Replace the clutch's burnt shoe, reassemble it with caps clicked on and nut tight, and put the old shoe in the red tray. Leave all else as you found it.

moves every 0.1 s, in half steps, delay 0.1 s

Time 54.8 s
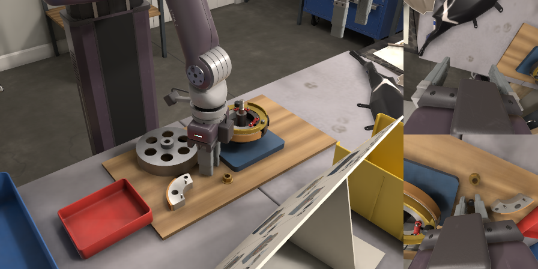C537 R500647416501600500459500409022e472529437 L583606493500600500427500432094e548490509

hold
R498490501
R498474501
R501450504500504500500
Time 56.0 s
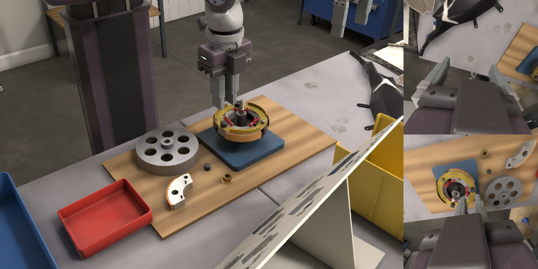C537 R509618435502600498415501447021e473503452 L583606493500600500427500432094e548490509

R531514580502566501500
R523530558502548499500
R513536535502528499500
R504528516502512499500
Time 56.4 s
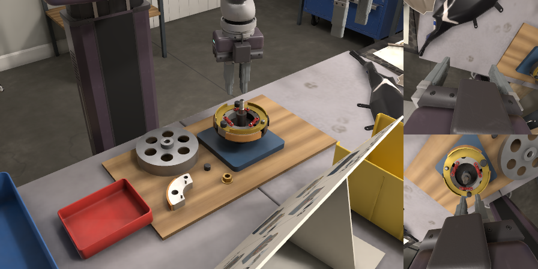C537 R515621450501600499401501486021e478505462 L583606493500600500427500432094e548490509

hold
hold
hold
hold
hold
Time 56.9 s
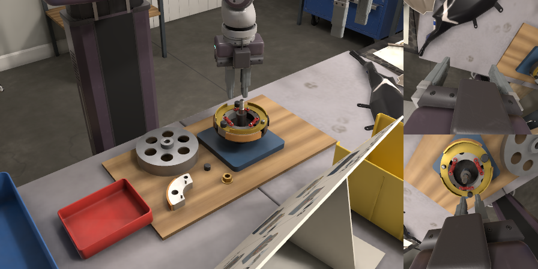C537 R516624451501600500401501489021e480508463 L583606493500600500427500432094e548490509

R498500501
hold
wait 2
R499508504500502500500
R499518504
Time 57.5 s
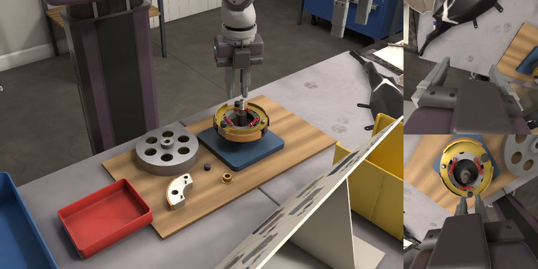C537 R516624451501600500401501489021e480508463 L583606493500600500427500432094e548490509

R499524504
R498522501
R498514501
hold
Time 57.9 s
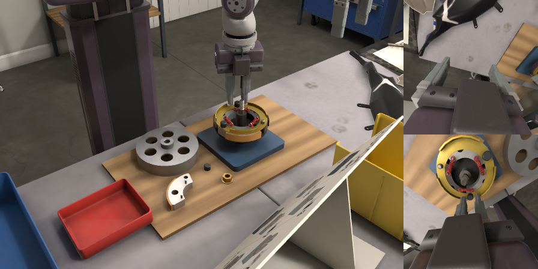C537 R516629452501600500401501490021e481512463 L583606493500600500427500432094e548490509

hold
R496498501500500500479
hold
R498498499
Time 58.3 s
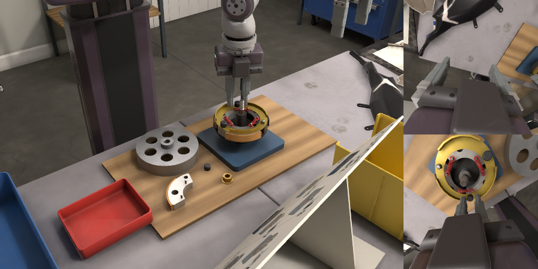C537 R516630452501600500401501490015e481513463 L583606493500600500427500432094e548490509

hold
hold
hold
R498486499
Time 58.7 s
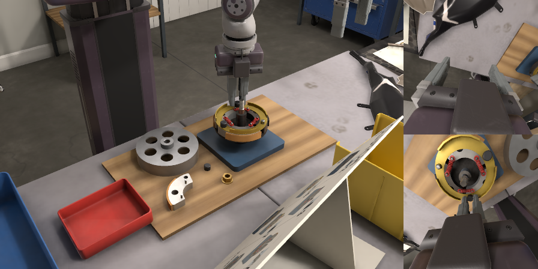C537 R516630452501600500401501490013e481513462 L583606493500600500427500432094e548490509

R498472501
R495460503498494499500
R492458506498484499500
R481472515500464500500
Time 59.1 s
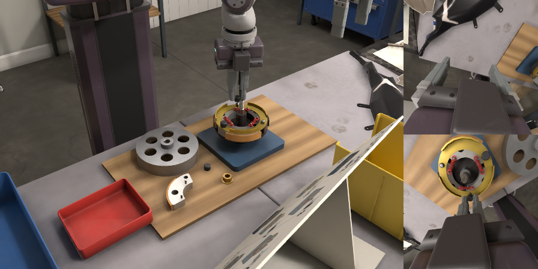C537 R516625452501600499401501488013e480509463 L583606492500600500427500432094e548490509

R472494525500444500500
R466524532500430500500
R463550535500424500500
R467572530500434500500
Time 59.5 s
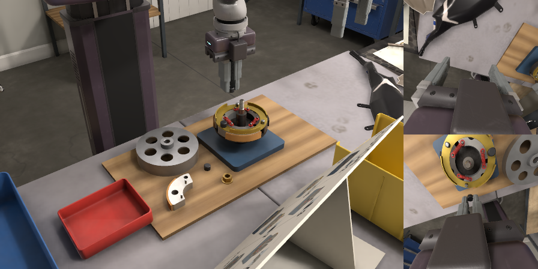C537 R511624457501600499412501453013e478505466 L583606493500600500427500432094e548490509

R473586521500450500500
R484580514500470500500
R492564506
R495542503501498498500
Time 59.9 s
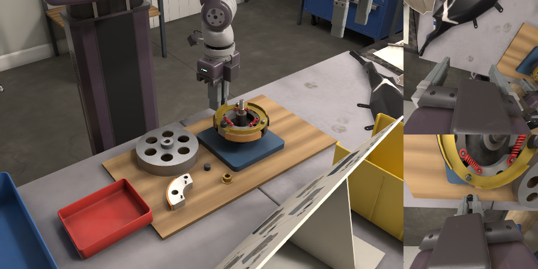C537 R506641461501600500436500423013e482518467 L583606493500600500427500432094e548490509

R498524501
R498508499
R498502499
hold
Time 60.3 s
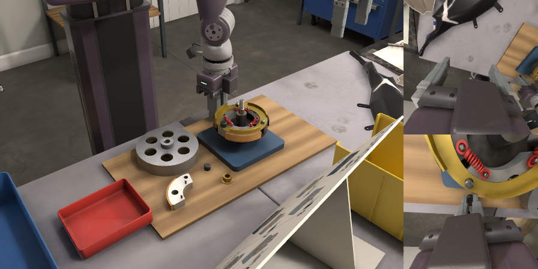C537 R506647462501600500437501423013e483524467 L583606493500600500427500432094e548490509

hold
R498500499500500500510
R498500499500500500508
R498500501
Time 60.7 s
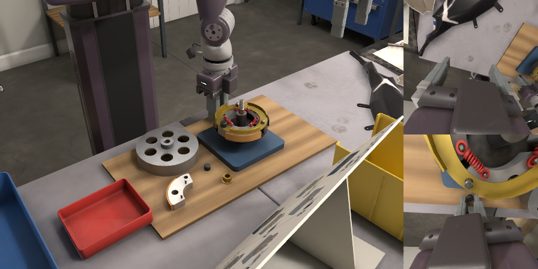C537 R506647462501600500437501423023e483524467 L583606493500600500427500432094e548490508

hold
R498490501
R498476499
R499454498500498500500
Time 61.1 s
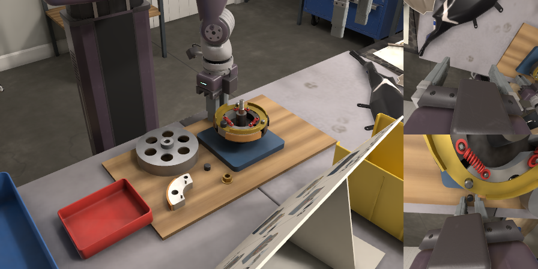C537 R506647462501600500437501423021e483524467 L583606493500600500427500432094e548490509

R499430496500494500500
R499414487500482500500
R499408473500466500500
R498418456499448502500
